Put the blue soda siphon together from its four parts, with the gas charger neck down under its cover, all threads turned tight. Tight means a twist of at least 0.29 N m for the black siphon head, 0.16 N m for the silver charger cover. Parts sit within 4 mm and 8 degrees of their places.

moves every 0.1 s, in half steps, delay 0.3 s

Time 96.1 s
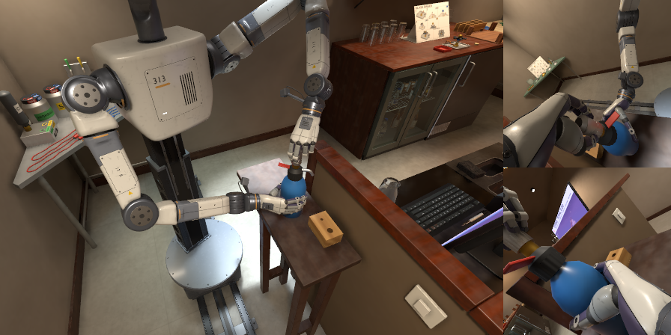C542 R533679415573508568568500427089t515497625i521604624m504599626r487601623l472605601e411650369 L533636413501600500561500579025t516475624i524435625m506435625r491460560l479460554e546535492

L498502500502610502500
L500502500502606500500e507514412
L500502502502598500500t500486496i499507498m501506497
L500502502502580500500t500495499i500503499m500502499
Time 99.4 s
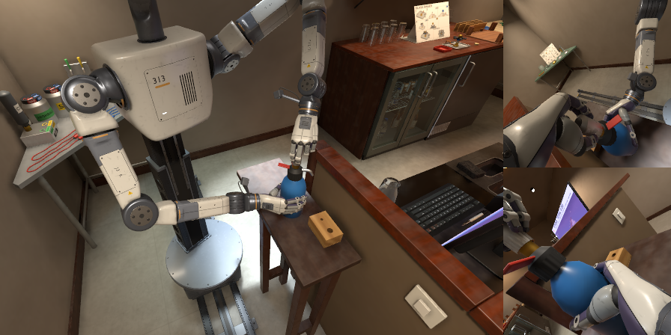C542 R533679415573508568568500427089t514497625i521604624m504599626r488601623l472605601e411650369 L533636413501600500544500590025t516475624i524434625m506434625r490460560l479460554e546534493

Rt501535501r500493501 L498500500502612500500r500499498
L498500500502608502500t500482495l500499499
L498500502502604502500
L500500502502588500500t500491498i499505499m500504499e498506430
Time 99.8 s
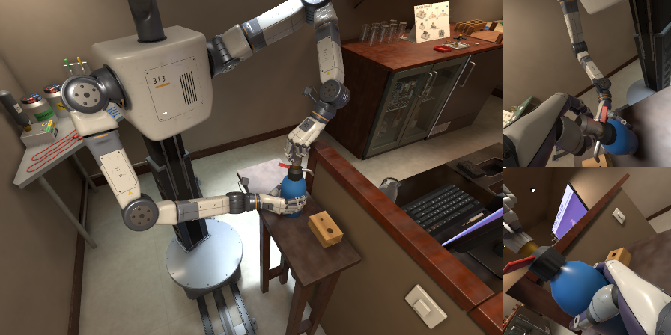C542 R533679415573508568568500427089t514497625i521604624m504599626r488601623l472605601e412650369 L533636414501600500595499532025t516474624i524434626m506434625r490459557l478459552e551542482

L500500502500566500500t501500500i500499500m500500501l500501500
L500500502500530500500t500502500i500498500m500498500
L500500502500490500500t500504500i500496500m500496500
L500502502500452500500t499509500i500489500m500489500r500501502l501500501
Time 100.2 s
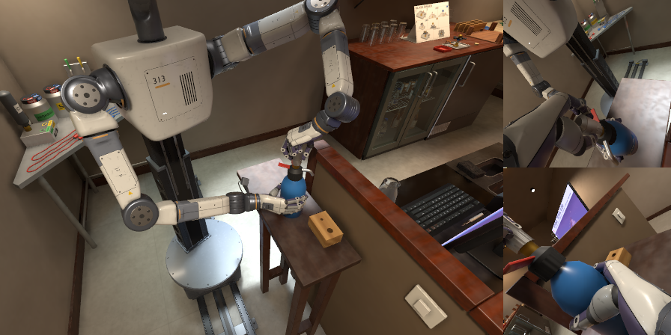C542 R533679415573508568568500427089t515497625i521604624m504599626r488601623l472605601e412651369 L533636414500600500594500466026t515474624i524434626m506434625r490458556l478458551e551544468

L500500500500422500500t499509500i500491500r500503503l501501503
L500500500500402500500t500505500m500494500r500501506
L500500500500392500500t500501500r500500504l500501505e496494592
L500500500500386500500r500501503
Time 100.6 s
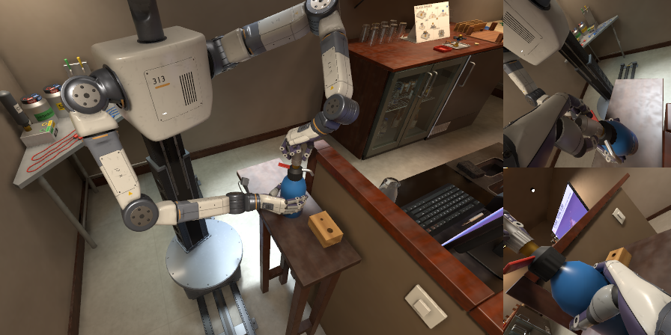C542 R533679415573508568568500427089t515497625i521604624m504599626r488601623l472605601e411650369 L533637414500600500598500479041t515481625i524425626m506426626r490459557l478459552e551543473

L500498500498388500500t500499500r500500502l500501504
L500498500498388500500r500500502
L500500498498388500500r500500502
L498500498498392500500t500495500i500506500m500505500r500500503l501500501
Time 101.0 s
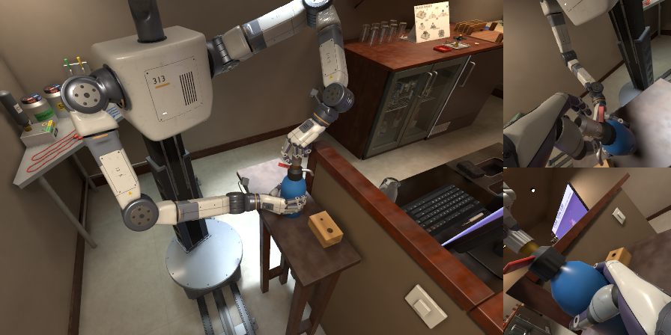C542 R533679415573508568568500427089t515497625i521604624m504599626r488601623l472605601e411650369 L533637414500600501590499543047t515484625i524423626m506422625r490460562l478460557e550542486

L500500498500398500500
L502500500500412500500t500495500i500506500m500505500
L504500500500434498500t500495500i500506500m500505500
L502500502500458498500t500496500i500506500m500505500
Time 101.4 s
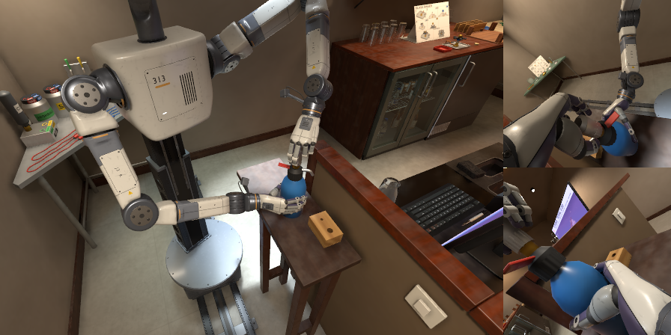C542 R533679415573508568568500427089t515497625i521604624m504599626r488601623l472605601e412650369 L533637413500600500526500597041t515481625i524426626m506425625r490460566l479461559e541526489

Lt500495500i500506500m500505500
Lt500495500i500502500m500505500
Lt500500499m500506500
L500500500500500500500t500495499i499505499m500502499r500500499
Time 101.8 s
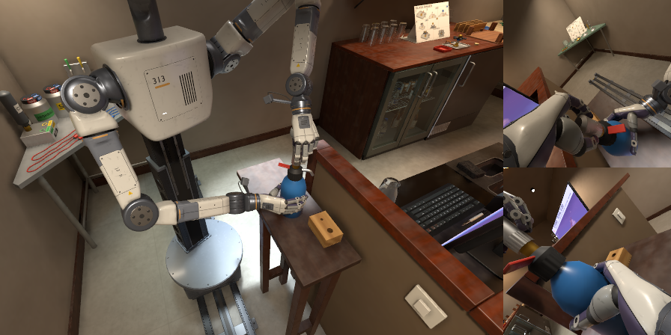C542 R533679415573508568568500427089t515497625i521604624m504599626r488601623l472605601e412650369 L533637414500600500486500599030t515477625i524432626m506431625r490460566l479461559e537520482

L500500500500504500500t501487497i499509498m500504498r500500497l500500498
L500500500500520500500t501484496m500505497
L500500500500540500500r500500497l501500497
L500500500500568500500i498509498m500506498r500500497
L500500500500590500500r500500497l501499497
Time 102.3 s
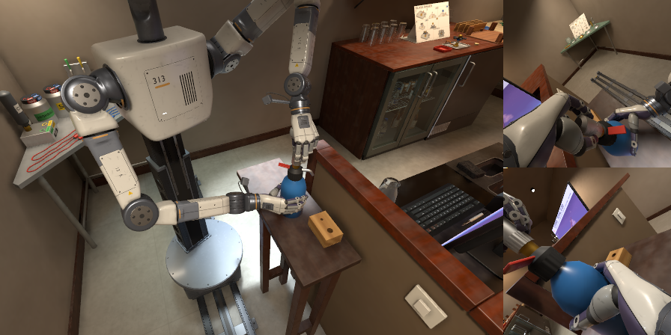C542 R533679415573508568568500427089t515497625i521604624m504599626r488601623l472605601e412650369 L533636413500600500485500599026t515475625i524434626m506433626r490460565l479461559e537520482

L500500500500602500500t501485497r500500497
L500500502500610500500t501482496i499510497m500507498r500500497l500500498
L500500502500612500500t501480495m500507497r500500497l500500498
L500502500502612500500t501480494i499511496m500508496r500499498l500500498
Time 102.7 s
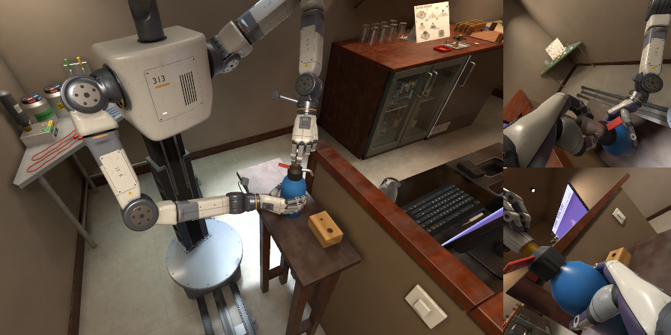C542 R533679415573508568568500427089t515497625i521604624m504599626r488601623l472605601e412650369 L533636413500600500536500593025t515475624i524435626m506434625r491460561l479460555e544532493

L500502500502614500500l500499498
L498502500502612500500m499508497r499499499
L498500502502608502500e507514412
L500500502502598500500t501485496i498508498m500506498r500499499
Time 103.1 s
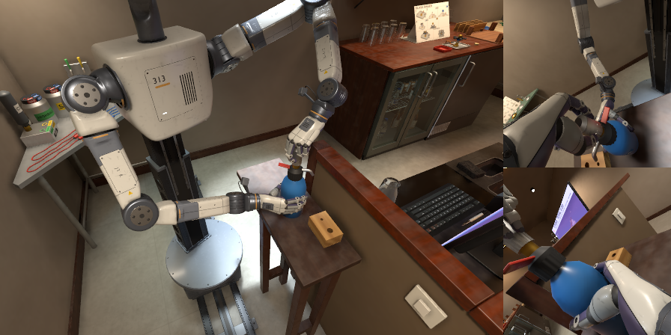C542 R533679415573508568568500427089t515497625i521604624m504599626r488601623l472605601e412650369 L533637414501600500591499541024t515474625i525435626m506434625r491460558l479460552e551542484

L500500502500576500500t500495499i499503499m501502499r501500500
L500500500500552500500t500501500i500499500m501499500
L500500500502510500500t500503500i501497500m500497500
L500500500502472500500t500505500i500495500m500495500
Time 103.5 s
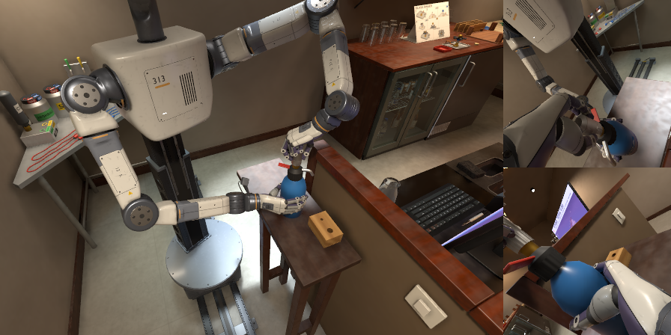C542 R533679415573508568568500427089t515497625i521604624m504599626r488601623l472605601e412650369 L533637414500600499596499471025t515474624i524435626m506434625r490459557l479459551e551544469

L500500502500434500500t500510500i500487500m500488500r499501504l500500503
L500500502498408500500t500507500i499490500m500492500l500501503e505502581
L500500502498394500500t500503500i499495500r499500506l500501506
L500500500500390500500
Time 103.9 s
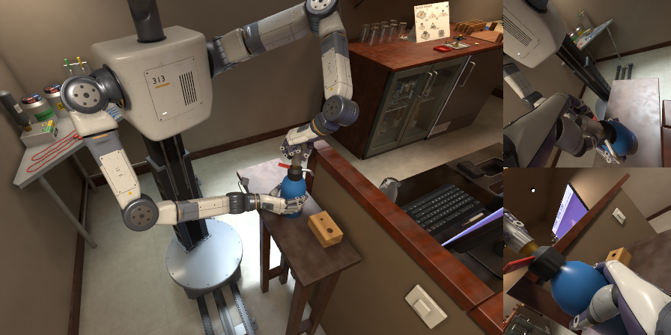C542 R533679415573508568568500427089t515497625i521604624m504599626r488601623l472605601e412650369 L533637414500600500596500471034t515479625i525430626m506429625r491459557l479459552e551543471

L500500498500386500500r500499503l500500504
L500500498498386500500r500500502
L500498500498388500500r500500502
L498498500498390500500t500494500i500506500m500505500
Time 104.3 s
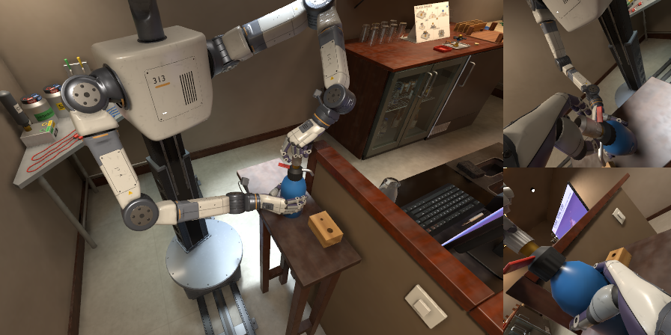C542 R533679415573508568568500427089t515497625i521604624m504599626r488601623l472605601e412650369 L533637414501600501591499542046t515484625i524422626m506423625r490460564l479461558e550541488

L498500498498394500500
L500500498500402500500t500495500i500506500m500505500
L504500500500422500500t500495500i500506500m500505500
L504500502500444498500i500506500m500505500
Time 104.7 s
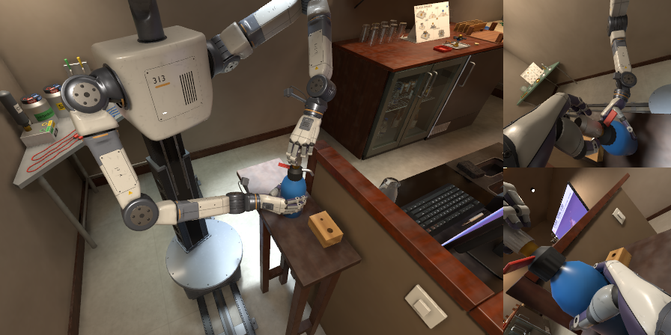C542 R533679415573508568568500427089t515497625i521604624m504599626r488601623l472605601e412650369 L533637414500600500535500594040t515481625i524426626m506425625r490460566l478460559e543528491

L502500502500472498500t500495500i500507500m500505500
Lt500500499i500504499m500505500
Lt500498499m500501500
L500502500500500500500t501491498i499505499m500502499r500500499
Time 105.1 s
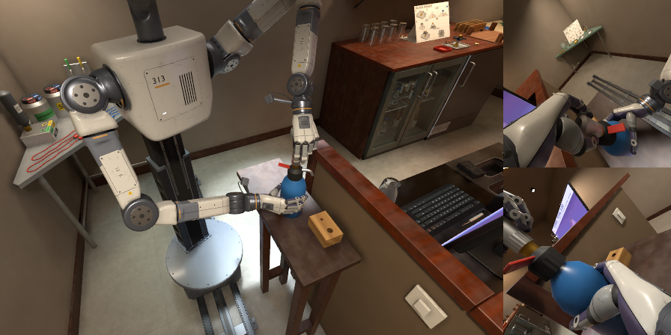C542 R533679415573508568568500427089t515497625i521604624m504599626r488601623l472605601e412650369 L533637413500600500488500599030t515476625i524432626m506431625r490460566l478460559e538520483

Lt502483496i499508498m500505498r500500497l500500497
Lt502479495i498510497m499508497l501500497
L500500500500510500500i498511497r500500497
L500500500500528500500t502487497i498508498m500505498r500500497l501499498
